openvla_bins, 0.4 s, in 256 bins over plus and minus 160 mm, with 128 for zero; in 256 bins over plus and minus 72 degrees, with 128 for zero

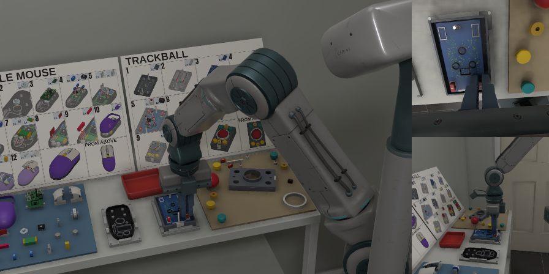R -45 170 1590, 2 84 54, 96 -16 21, 5. Camera 1857, -2 -84 -54

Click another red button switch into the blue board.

128 126 127 128 128 128 46
